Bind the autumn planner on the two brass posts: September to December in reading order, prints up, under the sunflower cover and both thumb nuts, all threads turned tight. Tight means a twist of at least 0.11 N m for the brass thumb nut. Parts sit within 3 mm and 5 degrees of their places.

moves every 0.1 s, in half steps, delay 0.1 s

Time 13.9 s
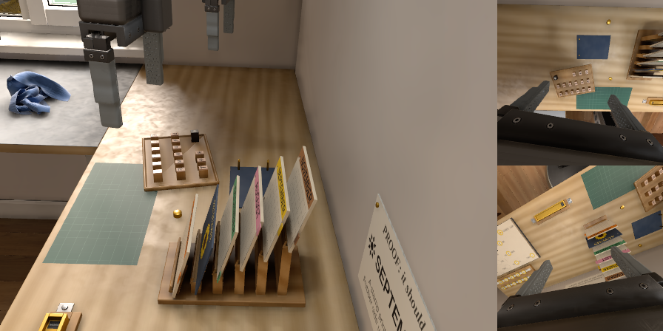C533 R469556371500600500520500598110e430449332 L488570478500600500479500402110e450465512

hold
B505500506
B516500521
L502500502 B531501540
L507504503 B542502554
R513506506 B545502556
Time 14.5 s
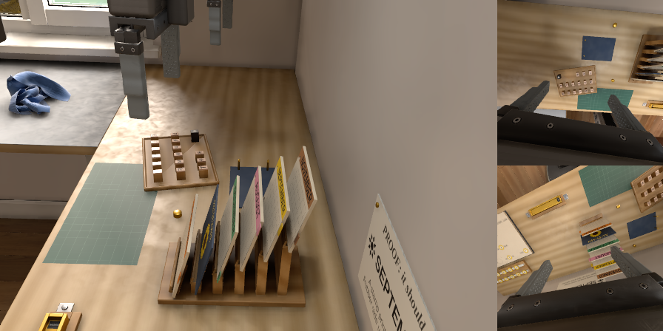C533 R480555379500600500511500599110e447449337 L490569488501600500488500401110e449465519

L507506505 B540502549
B527501533
R487494496
R482492491 L487490492
L486490490
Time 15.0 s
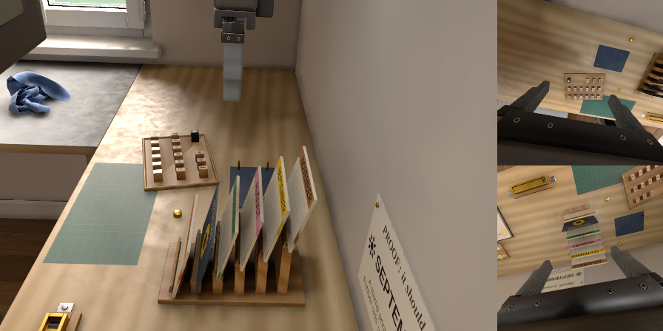C533 R495556391499600500501500600110e464449345 L494571500500600500499500400110e448465526

hold
hold
hold
hold
hold
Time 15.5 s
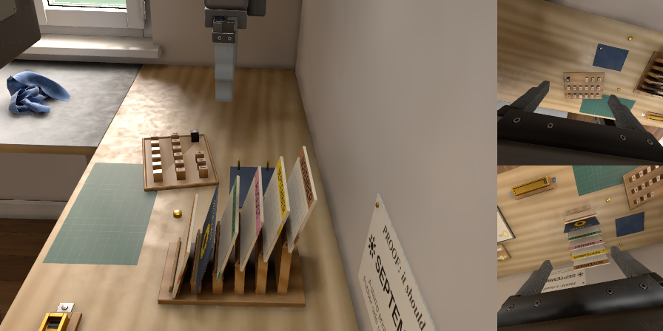C533 R495556391499600500501500600110e464449344 L494571499500600500498500400110e448465525

hold
hold
hold
hold
L501500504
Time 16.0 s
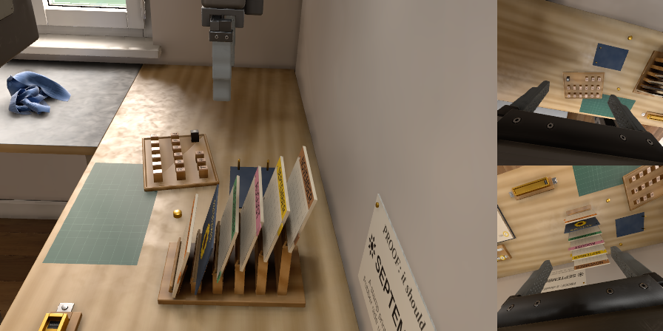C533 R494556390500600500501500600110e464449344 L493570499500600500498500400110e448465525

L493494509497500496500
L489488518495498495500
L484486527493498491500
L480486531488498490500
L474488532486500488500
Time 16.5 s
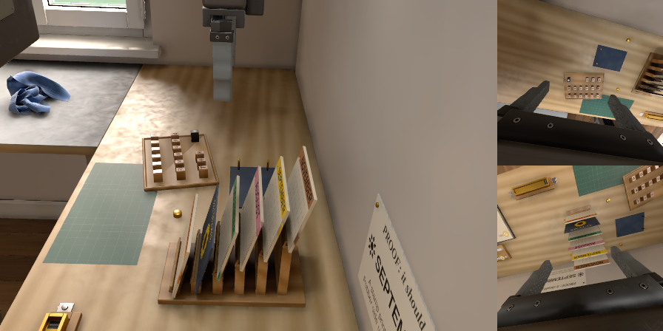C533 R494556390500600500501500600110e464449344 L490568504505600495499495400110e439466533

L472492527482502487500
L470496519479504483500
L470504504477506481500
L474510488474510478500
L479514469472514476500e419602555
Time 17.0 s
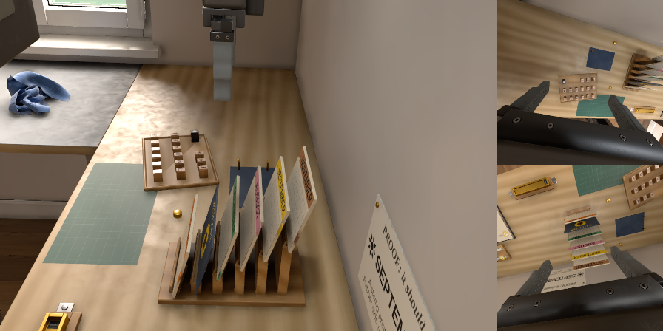C533 R494556390500600500501500600110e464449344 L484567507519595477493478403110e417481549

L488516449470518474500
L498514430470524472500
L504510408470528472500e476638526
Re500502498 L510502393469532470500e496642513
L513494385471534468500e512640500
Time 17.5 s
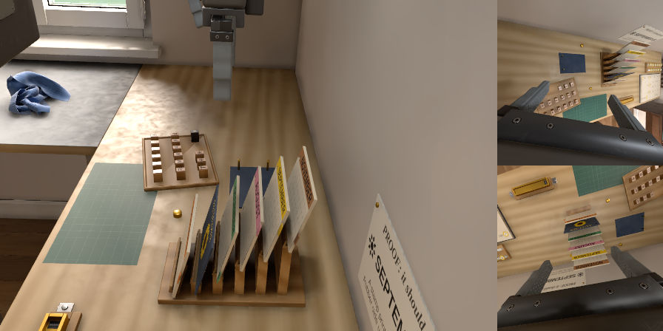C533 R494556390500600500501500600110e464449344 L483570489532580448467458415110e407512557

L516484380475536465500e535630489
L516474378479536467500e552614480
L513470383481534468500e557594475
L509466396484532472500e557574473
L502468409486528474500e552558472
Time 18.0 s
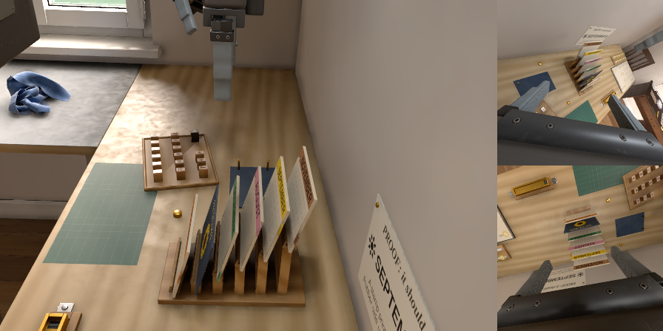C533 R494556390500600500501500600110e464449344 L486565461532559426434458438110e419539552

L499470425489524477500e545544475
L497476442491518483500
L499482464494512489500
L499492480
L499496494500502498500
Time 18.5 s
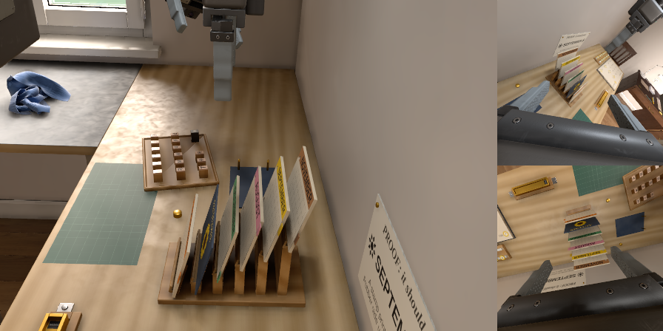C533 R494556390500600500501500600110e464449344 L486559448528551418421465451110e427546547

hold
hold
L500500500
R500502498500502500460
R499508496504508501460 L499500496506502499500
R501518492512516502460 L499502494512504498500
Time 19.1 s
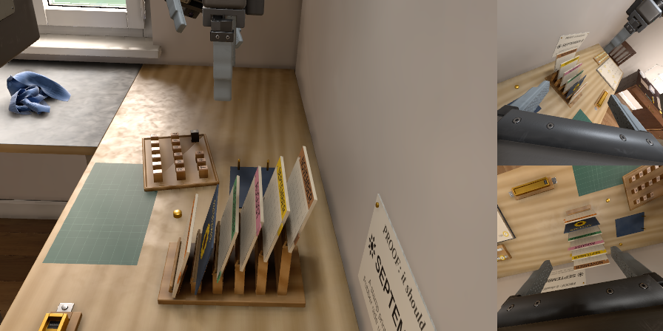C533 R494556390500600500502500600108e465450344 L486559448528551419420465451110e428546547

R502536486521528503460 L500504490524508496500
R505552479529538506460 L502506486534512495500
R506562475536548511460e559576380 L501506482542516496500e604460464
R506564473539552514460e561604357 L501506482544518497500e609438459
R504566471539554518473e551622353 L500506484546520497500e608420453
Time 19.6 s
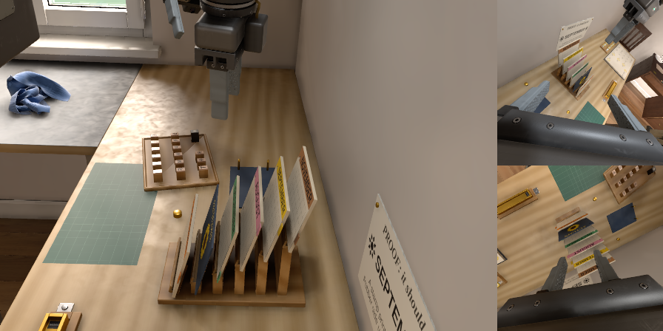C533 R495567387498598522531480593036e476464320 L485561446523568430415479451110e447539540

R504566473540552522500 L498506486546520497500e601412448
R504564475538550525500 L498504488546520499500e589394448
R502562475537548529500e503624382 L498502488545522501500e582378441
R502564473537546533500e491638384 L499502490545524503500e571372435
R506562471538546535500 L498502488543524504500e563382422
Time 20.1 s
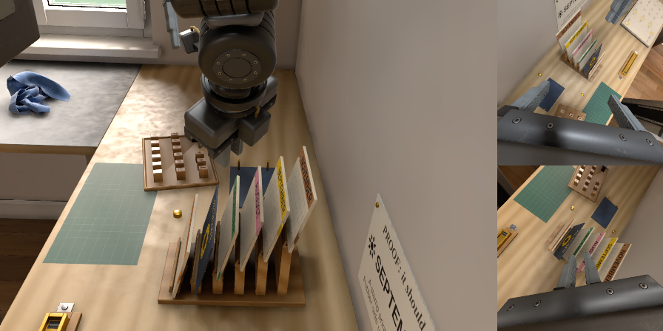C533 R496582380495585553571466561016e479494290 L485562443514589457407497463110e468514527

R506562471538544537500 L498502486543526506500e558390414
R504560473536540539500 L498500488542526508500e549396410
R502560473537536543500 L497500492540524508500e539402409
R504560473537534545500 L497500494536522509500e529414411
R504560471538532549500 L497500494527516506500e519436426
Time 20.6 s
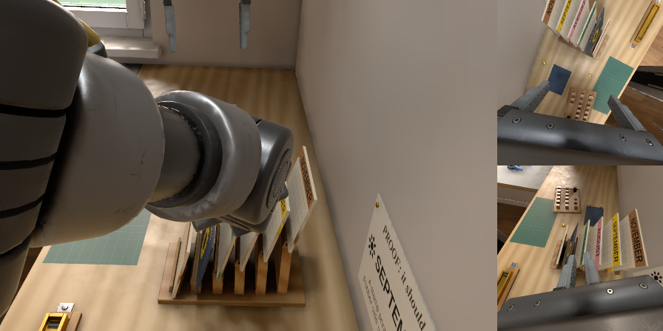C533 R497597373493562578596482523016e471521273 L485562440503599489401502483110e479489505

R506560471536530549500 L499498494517510506500
R504556473534526550500 L499500496509506503500
R505552477531520546500
R503538481523514535500
R502526488516508524500
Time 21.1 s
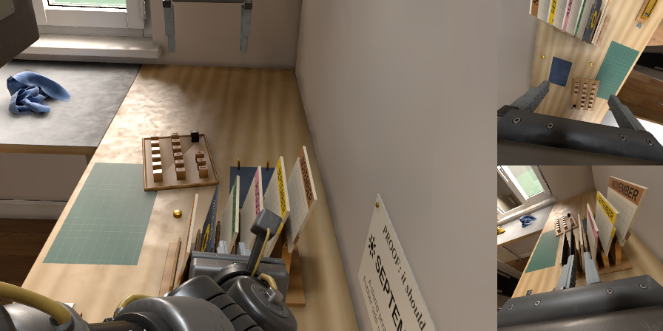C533 R498611367492534594598519502016e463544270 L485563439500600500400500490110e481485498

R501512494508504511500
hold
hold
R498500500500500500500 L500500502
hold
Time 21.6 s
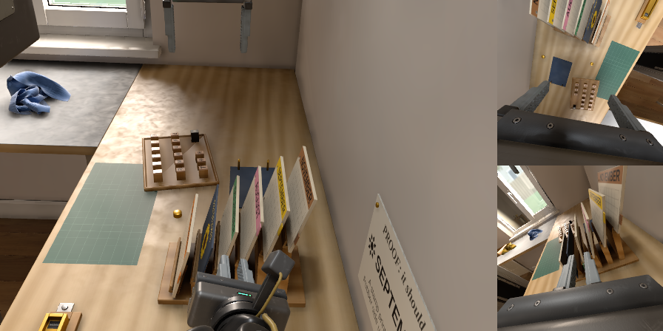C533 R498614365492529595597526500016e462547271 L485563439500600500401500490110e481485499

R499498506
R500498516
R500498528
R499500536
R500498542
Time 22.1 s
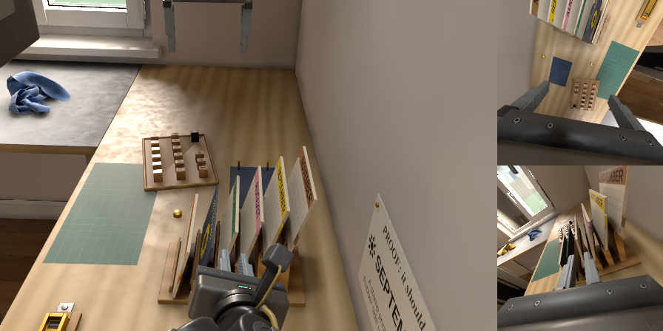C533 R498613370492529595597526501016e463548273 L485563439500600500401500490110e481485499

R500498542
R500498538
R499500535
R500500524
hold
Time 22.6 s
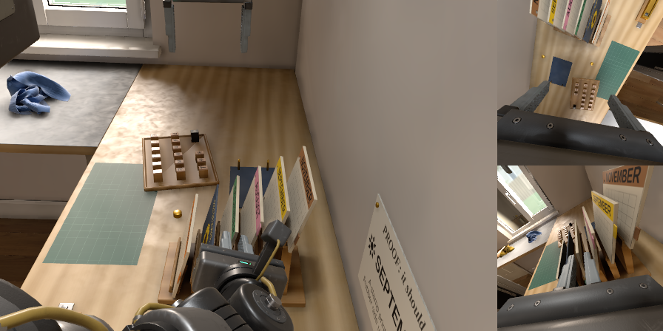C533 R498613378492529595597526501016e466550277 L485563439500600500401500490110e481485499

hold
hold
R500498500500500500484
hold
hold
R500500500
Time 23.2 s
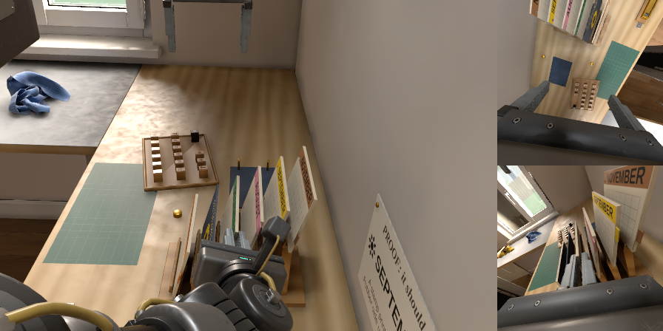C533 R498613379492529595597526501004e466549277 L485563439500600500401500490110e481485499

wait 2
R504494499 Le496490499
R508480499
R512454500 L500502500e494482499
R514424500 L500504500e495484497
R514402502500502500500 L502506498e497484494
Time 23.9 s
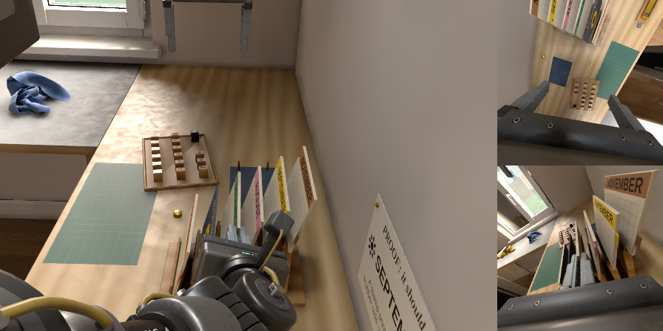C533 R500608379492529595596526501004e467545275 L485563439500600500401500490110e480482498

R510388502501500506500 L502506498e497488496
R505398507500498514500 L499508496e499490490
R500428512500498526500 L499510496e499490490
R496456517499498536500 L501510492e500490488
R495474519498498541500 L503510491e500488486
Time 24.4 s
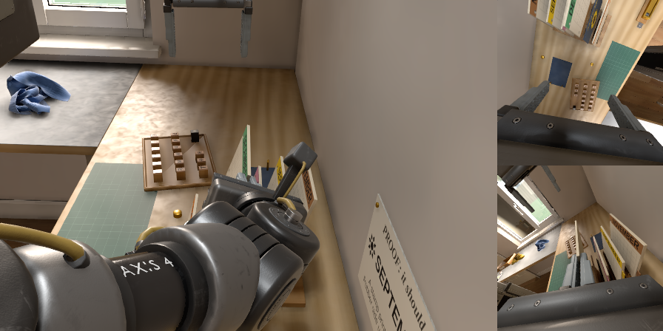C533 R501586380488528595593537500004e468535272 L485565438500600500401500490110e480479496

R495480521498496543500 L502512490e502490486
R493482523498498543500 L500512488e504492483
R492486526498498541500 L500512486e505496481
R494488527498498541500 L500512486
R492494527498496541500 L500512486
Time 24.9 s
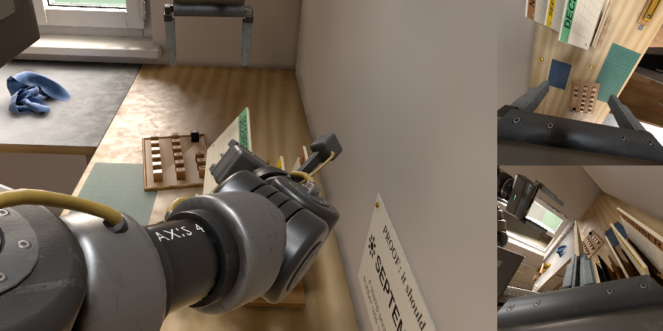C533 R500581386477524594574567501004e472536278 L485568435500600500401500490110e480478492

R493494531498498541500 L500512486
R493494531498498541500 L500512486
R493494531498498541500 L500510486
R493494531498498541500 L498508488
R493494531498498541500 L498508488
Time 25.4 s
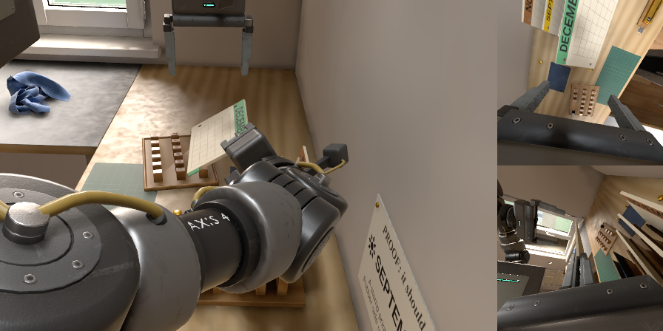C533 R498580393468515593546589502004e475542285 L485571432500600500401500490110e483480489

R493494531498498541500 L499506490
R495494531498498541500 L501506492
R495492531500498538500 L501504494
R496494529499498536500 L499504494
R495494523499498531500 L499504496
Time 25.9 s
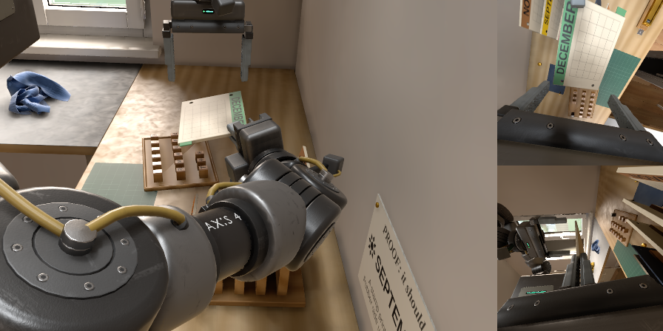C533 R497579401462505593514599501004e476550292 L485572430500600500401500490110e484481487

R496496517499498522500 L499502496
R498496510500498514500 L500502498
hold
hold
hold
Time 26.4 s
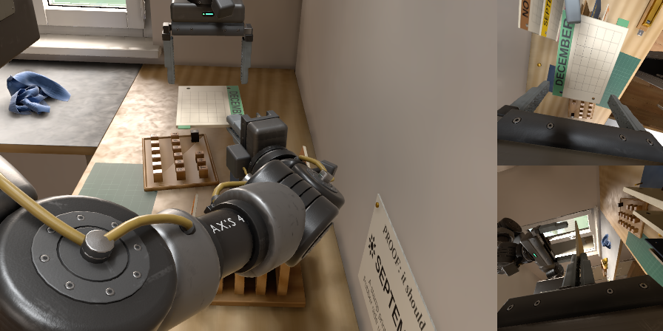C533 R496578404461500592500600500004e476552294 L485573429500600500401500490110e484481486

L500508500
L502518500
L502524500
L502524500
L500522502
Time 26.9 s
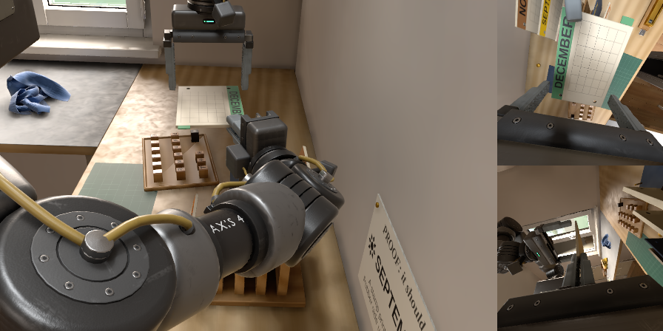C533 R496578404461500592500600500004e476552294 L486576429500600500401500490110e485484486

L500518502
L500510500
hold
hold
hold
L498500500502502500480
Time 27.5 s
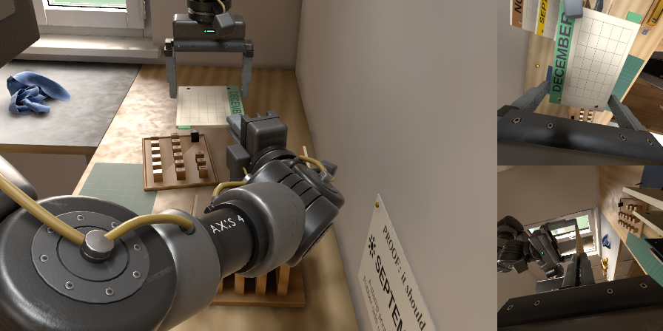C533 R496578404461500592500600500004e476552294 L486579429500600500401500490110e486486485

hold
L500500500500500500500
L500498500
hold
hold
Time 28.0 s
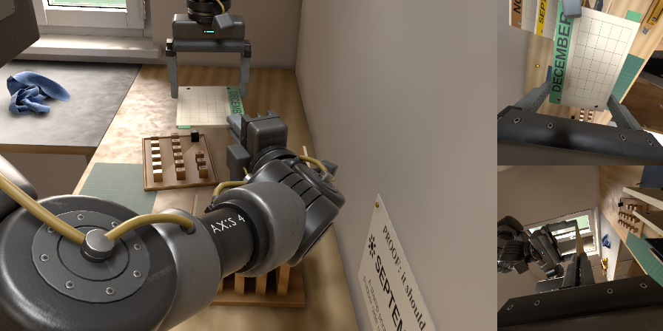C533 R496578404461500592500600500004e476552294 L486579429500600500400500491104e486486485

hold
hold
R500500500500500500512
hold
hold
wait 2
